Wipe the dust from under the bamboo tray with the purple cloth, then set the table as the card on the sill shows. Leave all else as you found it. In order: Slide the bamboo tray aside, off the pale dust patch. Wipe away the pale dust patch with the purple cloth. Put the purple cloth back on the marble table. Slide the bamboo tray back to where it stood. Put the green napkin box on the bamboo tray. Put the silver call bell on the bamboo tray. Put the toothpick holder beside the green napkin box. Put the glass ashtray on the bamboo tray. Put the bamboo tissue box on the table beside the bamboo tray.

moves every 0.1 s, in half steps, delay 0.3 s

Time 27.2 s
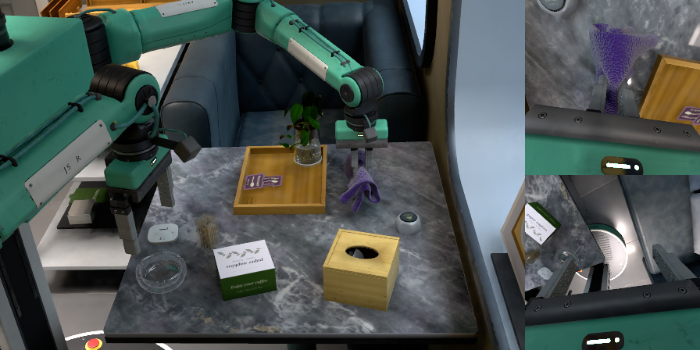C532 R446649460500600501469501405110e387614390 L538710580501600500400501510016e479631650

hold
hold
hold
L499498502500500500500
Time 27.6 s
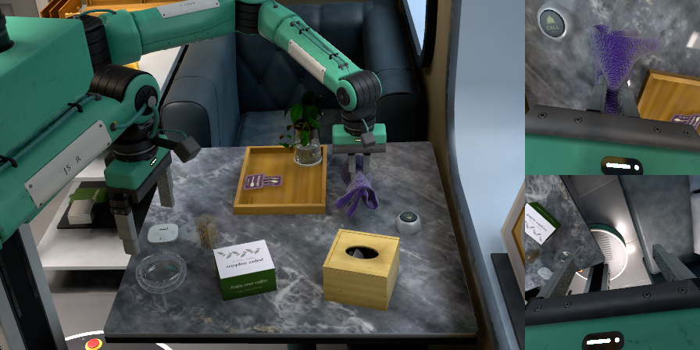C532 R446649460500600501469501405110e386614390 L536708574501600500400501510016e481631647

hold
hold
hold
hold
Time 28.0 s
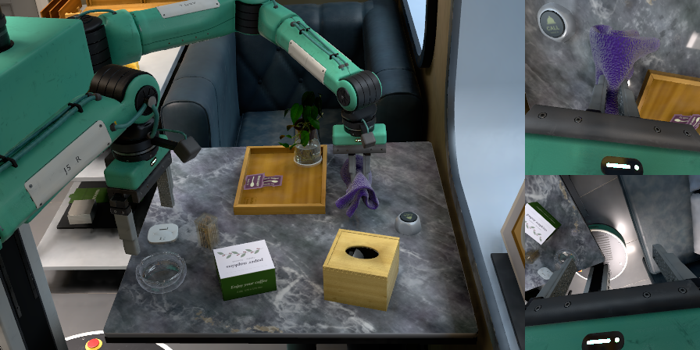C532 R446649460500600501469501405110e386614390 L536708574500600500400500510016e481631647

hold
hold
hold
hold
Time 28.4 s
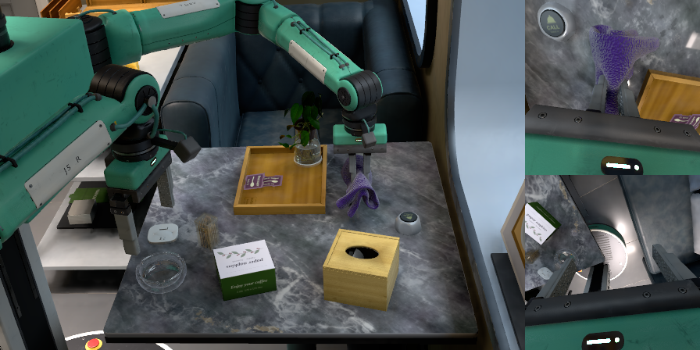C532 R446649460500600501468501405110e386614390 L536708574500600500400500509016e481631647

hold
hold
hold
hold
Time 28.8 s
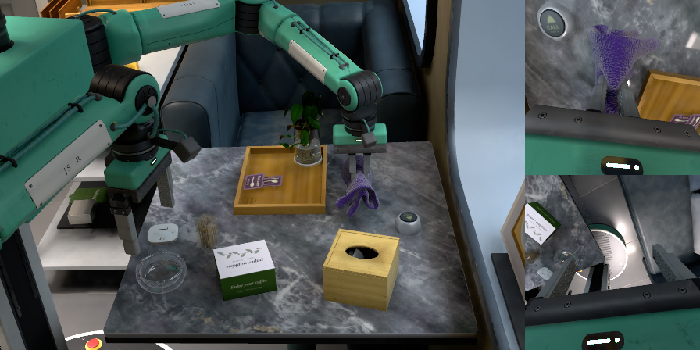C532 R446649460500600501469501405110e386614390 L536708574500600500400500509016e481631647

hold
L487482501
L473470501500500500500
L444470501499500502500
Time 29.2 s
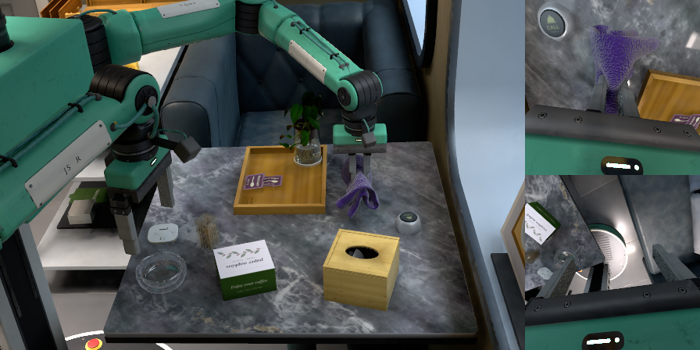C532 R446649460500600501469501405110e386614390 L536708574500600500400500509016e481631647

L414480504497498503500
L393488506e473496545
L385492510497498503500e471496546
L384496516499498504500e467498547
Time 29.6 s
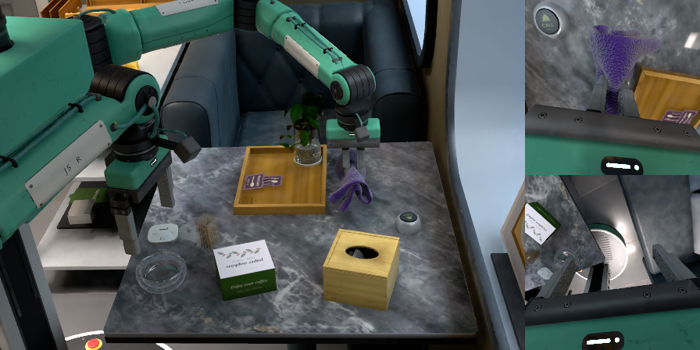C532 R446649460500600501469501405110e386614390 L531704574500600500400500509016e480629650

L384498522498496506500e464500550
L386498529498496506500e459502553
L390494538496496505500e452504553
L394498548498498506500e444504559
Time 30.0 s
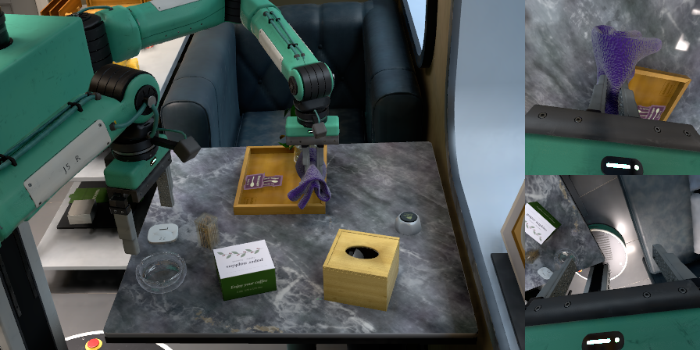C532 R446649460500600501468501405110e386613390 L508702576499600498400499507016e473628661

L396498555498498506500
L403498561498496506500
L407496568498496506500
L413496576498496508500
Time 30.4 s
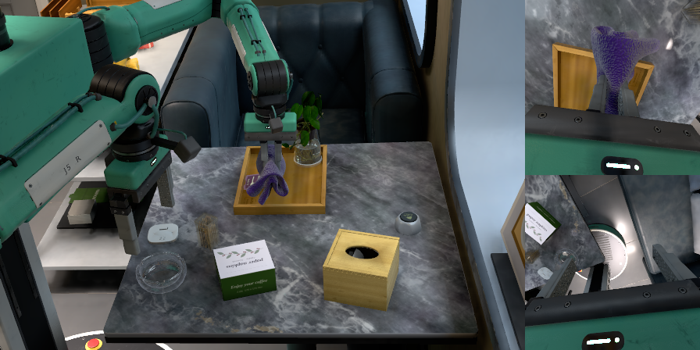C532 R446649460500600501469501405110e386613390 L486702584496600497400496505016e462628673

L418498581495496509500
L426498588495496509500
L432496591497496510500
L437496595497496512500e348508541
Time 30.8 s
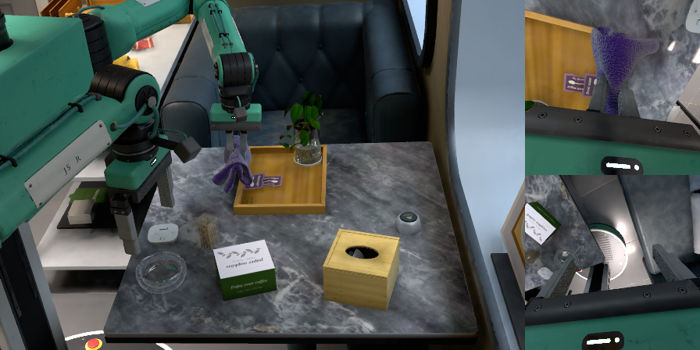C532 R446649460500600501469501405110e386614390 L467702598493600495400493503016e443630688

L443500596497496512500
L450518594
L458538586501496502500
Re502502501 L475564555506496493500e442494501
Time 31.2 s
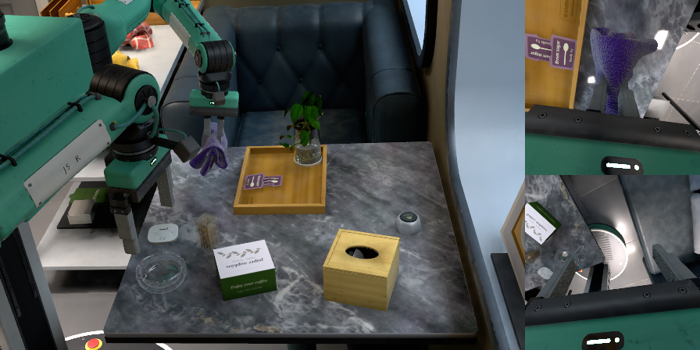C532 R446649460500600501468501405110e387614390 L452702617487599491401487501016e412631700

Re502502501 L491582525510498486500e498496499
L501580504511500484500e532496503
Re502502501 L504568501511500484500e539498500
L502554501508498486500
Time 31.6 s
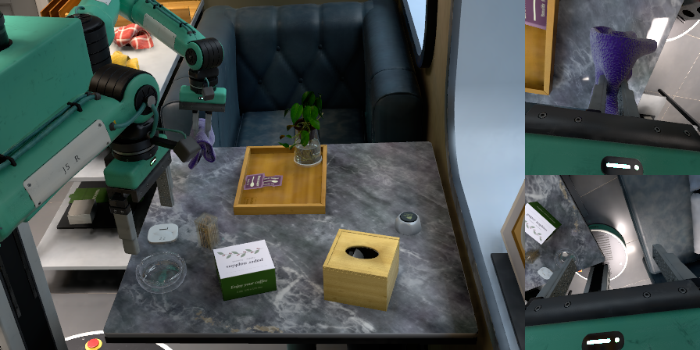C532 R445649461500600501468501405110e387614390 L444710634487599491401487499016e388631702

L502540501505498489500
L500522500504498493500
L498508499501500496540
L498506499501500498540
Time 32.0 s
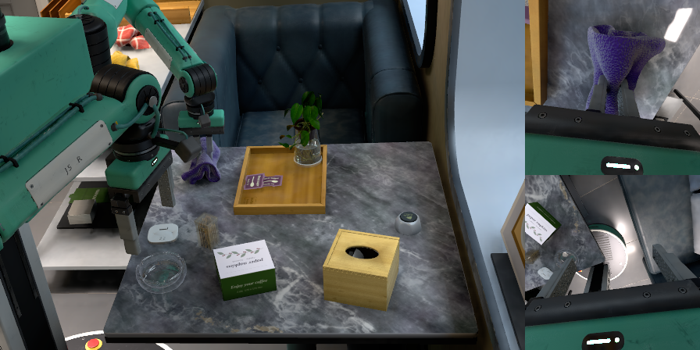C532 R446649460500600501469501405110e387614390 L445725634497600498400497499016e395630702

L499506502500498500540
L499502502500498500534
hold
hold
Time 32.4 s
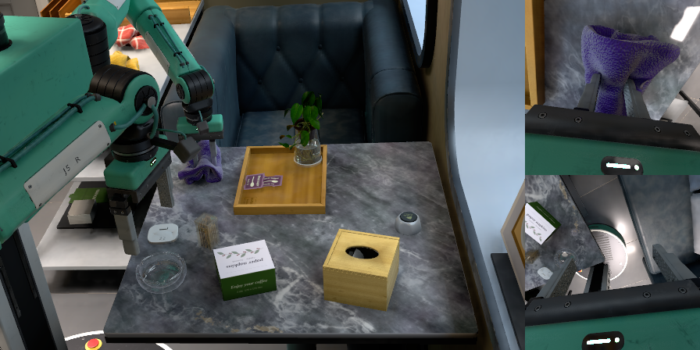C532 R446649460500600501469501405110e387614390 L445728634500600500400500499046e397630702

hold
hold
hold
hold
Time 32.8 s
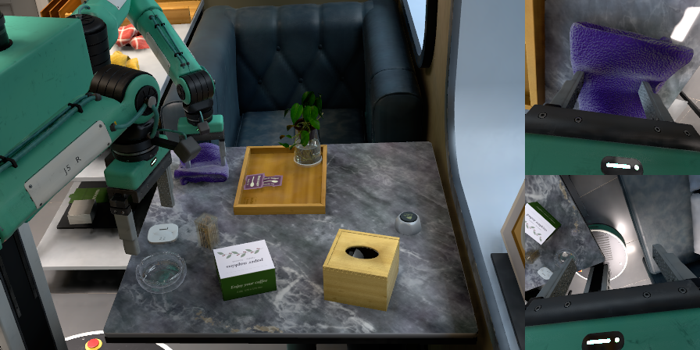C532 R446649460500600501468501405110e387614390 L445728634500600500400500498079e397630702

hold
hold
hold
hold
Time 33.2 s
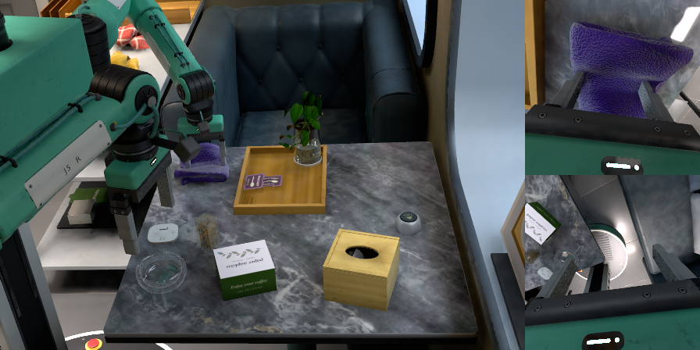C532 R446649460500600501469501405110e387614390 L445728634500600500400500498079e397630702

L498486499498500501500
L500468500496500505500
L513448497496502505500
L533436494498504501490
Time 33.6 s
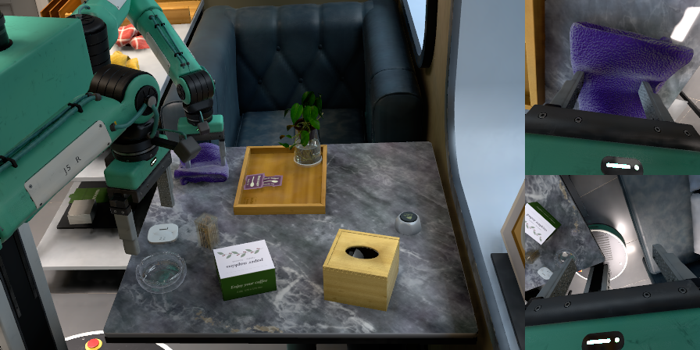C532 R446649460500600501469501405110e387614390 L445728634500600500400500498079e397630702

L560438493501508496460
L581448493504510493464
L588456491504512495500
L579462490502510499500
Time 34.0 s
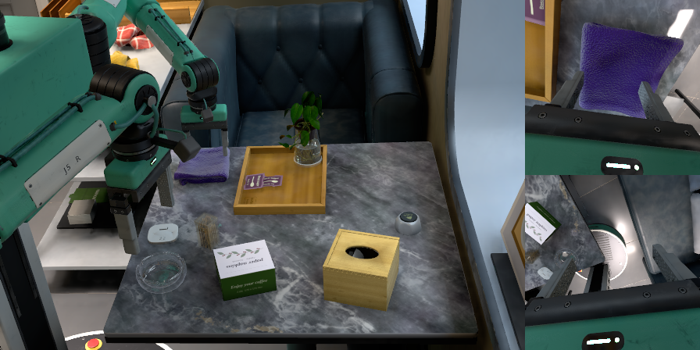C532 R446649461500600501468501405110e387614390 L448718634497600498400497499070e394630702

L560470493500508500500
L538480496
L517490498501502498500
hold
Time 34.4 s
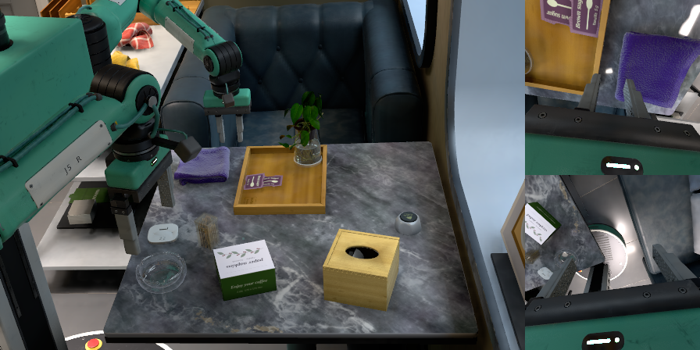C532 R446649460500600501469501405110e387614390 L465709632500600500400500507034e407630701

L498498499
L496498499500500500500
L498500499
L498512499
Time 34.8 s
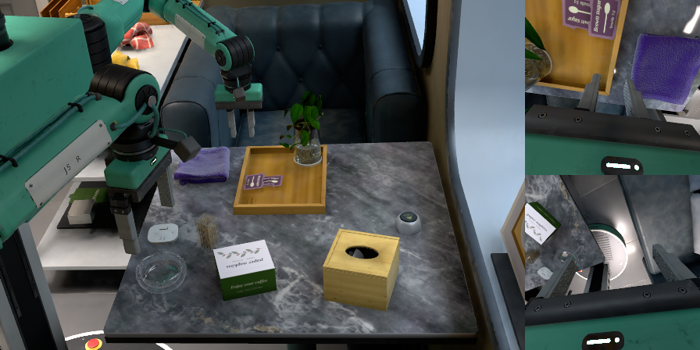C532 R446649461500600501469501405110e387614390 L471706632500600500400500509034e411631700

L498528499
L496550499
L496566499
L499570498
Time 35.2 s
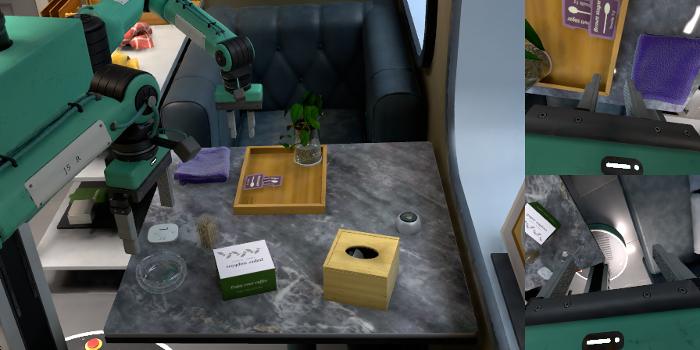C532 R446649460500600501468501405110e387614390 L471707632500600500400500509034e411631700

L498564499
L496548499500502500500
L496532499
L498516499
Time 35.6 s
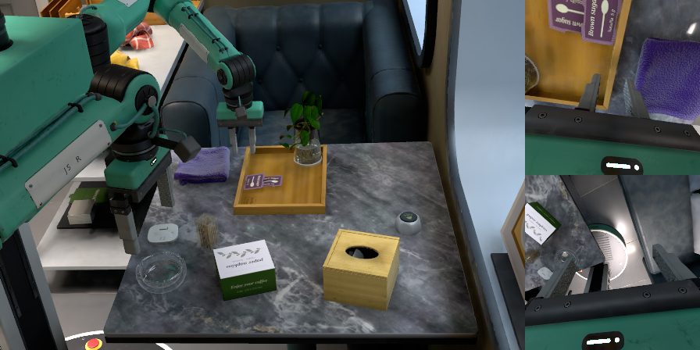C532 R446649460500600501468501405110e387614390 L471720632500600500400500509034e416630699

L498504499
hold
L498496499500500500466
hold
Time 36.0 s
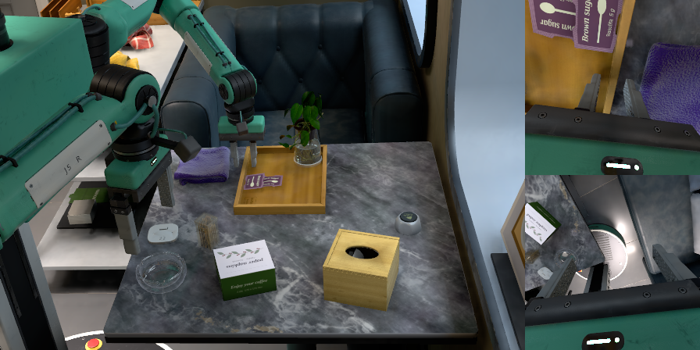C532 R446649461500600501469501405110e387614390 L470728631500600500400500510034e420631698

hold
hold
hold
hold
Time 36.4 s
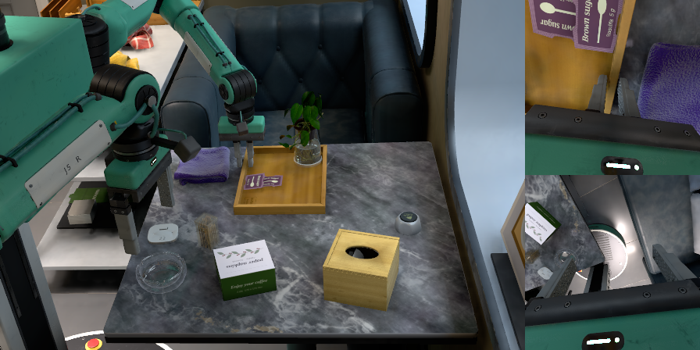C532 R446649461500600501469501405110e387614390 L470728631500600500401500510010e420631698

L511498499
L525498499
L546500498
L559500497
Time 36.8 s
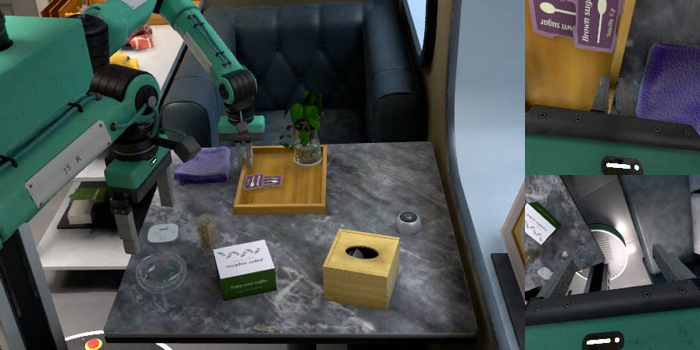C532 R446649460500600501468501405110e387614390 L470728631500600500400500510010e420631698

L571500497
L582500495
L586500496e563502474
L586500496e562500471
